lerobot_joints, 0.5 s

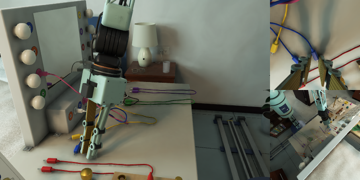R joints -19 65 100 -85 -11 52, 832 338 30, 20 27 -94, -80 60 0, 22. Torso joints 327. Camera 585 869 479, 17 -90 -41, -98 -17 -2
{"j1.pos": -18.6, "j2.pos": 64.8, "j3.pos": 99.9, "j4.pos": -85.4, "j5.pos": -11.0, "j6.pos": 52.4, "grip.pos": 12, "t1.pos": 326.6}

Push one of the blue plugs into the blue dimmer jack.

{"j1.pos": -16.9, "j2.pos": 64.9, "j3.pos": 104.0, "j4.pos": -56.2, "j5.pos": -17.7, "j6.pos": 21.4, "grip.pos": 11, "t1.pos": 326.6}
